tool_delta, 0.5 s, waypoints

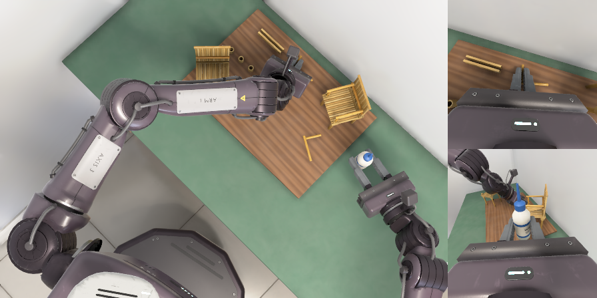R 309 1176 212, -43 28 86, 89 1 45, 31. L 191 1306 485, 38 68 62, 85 0 -52, 5. Base. Camera 1330, 0 98 20, 100 0 0

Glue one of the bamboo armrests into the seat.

R500500500500500500497 L524460410483488435495
